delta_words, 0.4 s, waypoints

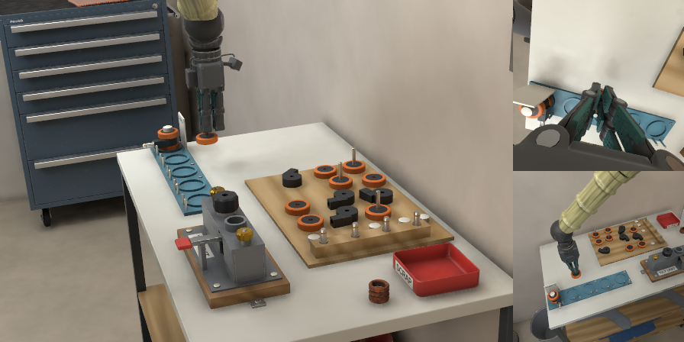R -134 584 1742, 0 100 0, 29 0 -96, 7. Camera 686, -2 38 93, 100 6 0

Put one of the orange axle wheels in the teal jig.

R left 37 down 11 away 32 tipaway 0 close 6
